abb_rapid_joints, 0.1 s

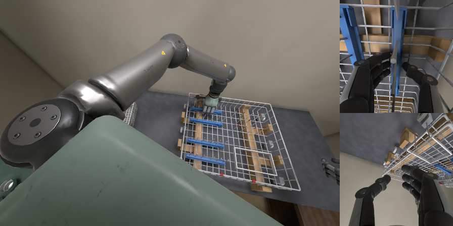R joints 110 98 -112 107 -54 18 -43, 494 -451 266, 46 45 -77, -81 57 -16, 25, tips 0 -22 145, 23 20 147, 0 21 146, -23 20 147. L joints 91 3 -125 61 -59 20 -7, 606 54 87, -4 -1 -100, 94 34 -4, 25, tips 0 23 145, 23 -21 146, 0 -20 147, -23 -20 147. Torso joints 850. Base. Camera 113 34 732, 45 29 -85, 54 -84 0
T_ROB_R: MoveAbsJ [109.7,97.6,-111.6,107.4,-54.4,18.4,-43.4], vmax, fine, tool0;
T_ROB_R: g_MoveTo 25.0;
T_ROB_R: Set_thumb [0.0,-22.0,144.9];
T_ROB_R: Set_index [23.0,20.3,146.6];
T_ROB_R: Set_middle [0.0,20.6,146.3];
T_ROB_R: Set_ring [-23.0,20.4,146.5];
T_ROB_L: MoveAbsJ [91.3,3.0,-125.1,61.5,-59.4,19.5,-7.4], vmax, fine, tool0;
T_ROB_L: g_MoveTo 25.3;
T_ROB_L: Set_thumb [0.0,22.7,144.9];
T_ROB_L: Set_index [23.0,-21.0,146.1];
T_ROB_L: Set_middle [0.0,-20.3,146.9];
T_ROB_L: Set_ring [-23.0,-20.5,146.9];
Set_torso [849.7];
Set_base [0.0,0.0,0.0];

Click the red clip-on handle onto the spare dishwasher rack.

T_ROB_R: Set_index [23.0,21.1,146.4];
T_ROB_R: Set_middle [0.0,20.4,146.3];
T_ROB_R: Set_ring [-23.0,20.6,146.6];
T_ROB_L: MoveAbsJ [92.1,3.4,-124.6,62.5,-59.9,19.5,-7.1], vmax, fine, tool0;
T_ROB_L: g_MoveTo 24.8;
T_ROB_L: Set_thumb [0.0,22.4,144.8];
T_ROB_L: Set_index [23.0,-20.8,146.1];
T_ROB_L: Set_middle [0.0,-20.2,146.9];
T_ROB_L: Set_ring [-23.0,-20.3,146.9];
Set_base [-0.1,-0.1,0.0];
